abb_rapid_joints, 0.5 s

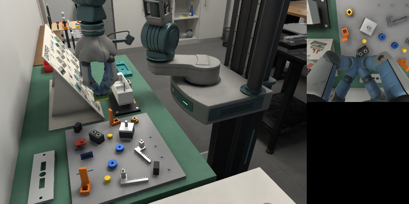R joints 28 -63 2 110 -2 67 -8, 474 115 1030, 1 3 -100, 71 71 3, 2, tips 0 -11 154, 11 0 155, 0 10 155, -11 0 155. Torso joints 590. Base. Camera 545 741 1359, -30 -80 -53, -93 36 -1
MoveAbsJ [27.8,-62.5,1.5,109.9,-2.0,67.0,-8.4], vmax, fine, tool0;
g_MoveTo 2.3;
Set_thumb [0.0,-10.9,154.1];
Set_index [10.6,0.0,155.2];
Set_middle [0.0,10.4,154.9];
Set_ring [-10.8,0.0,155.2];
Set_torso [590.2];
Set_base [0.0,0.0,0.0];

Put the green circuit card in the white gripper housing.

MoveAbsJ [45.7,-70.0,-13.0,125.2,-5.6,66.5,-14.9], vmax, fine, tool0;
g_MoveTo 0.0;
Set_thumb [0.0,3.2,145.2];
Set_index [-15.5,0.0,137.1];
Set_middle [0.0,-14.2,138.1];
Set_ring [15.2,0.0,137.1];
Set_base [0.1,0.0,0.0];
